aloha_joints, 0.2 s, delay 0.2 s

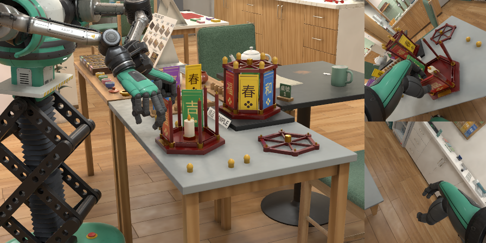R joints -21 107 14 105 65 -53 66, 512 -461 986, 2 -1 -100, 87 -50 2, 50, tips 15 14 124, 24 79 125, 6 80 125, -10 40 66, -22 39 59. L joints 97 -2 -107 86 61 -97 127, 473 -73 912, 3 2 -100, -80 -60 -4, 5, tips 15 -32 124, 15 -61 126, 7 -43 72, -10 -41 62, -21 -39 57. Torso joints 277. Base. Camera 830 -1666 1398, -18 93 -32, 98 18 -3
[1.687, -0.029, -1.866, 1.497, 1.059, -1.686, 2.216, 0.05, 0.015, -0.032, 0.124, 0.015, -0.061, 0.126, 0.007, -0.043, 0.072, -0.010, -0.041, 0.062, -0.021, -0.039, 0.057, -0.369, 1.864, 0.246, 1.838, 1.140, -0.919, 1.156, 0.52, 0.015, 0.014, 0.124, 0.024, 0.079, 0.125, 0.006, 0.080, 0.125, -0.010, 0.040, 0.066, -0.022, 0.039, 0.059, 0.277, 0.000, 0.000, 0.000]

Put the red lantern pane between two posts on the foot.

[1.685, -0.033, -1.865, 1.500, 1.059, -1.690, 2.222, 0.04, 0.015, -0.033, 0.124, 0.015, -0.060, 0.125, 0.007, -0.043, 0.074, -0.010, -0.041, 0.067, -0.021, -0.039, 0.059, -0.369, 1.864, 0.246, 1.838, 1.140, -0.919, 1.156, 0.53, 0.015, 0.013, 0.124, 0.024, 0.079, 0.125, 0.006, 0.080, 0.125, -0.010, 0.040, 0.066, -0.021, 0.039, 0.059, 0.277, 0.000, 0.000, 0.000]
